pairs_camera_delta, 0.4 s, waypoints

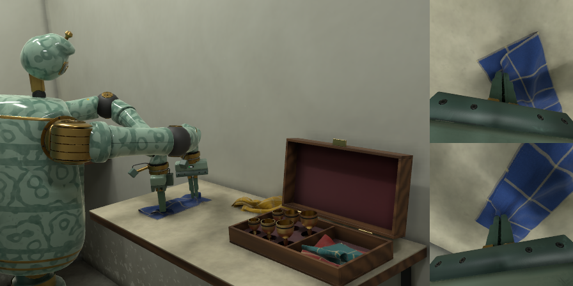R -71 180 1849, 10 97 20, -100 10 1, 2. L -173 214 1744, 8 97 22, 0 -22 98, 2. Base. Camera 586, -8 -97 -21

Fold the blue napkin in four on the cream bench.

R: position x=-3 y=+5 z=-1 rotation rx=+0.1 ry=+0.0 rz=-0.2 grip=+3 | L: position x=-4 y=+4 z=-1 rotation rx=+0.0 ry=-0.1 rz=+0.0 grip=-2 | base forward=+0 left=+0 turn_left=+0.0
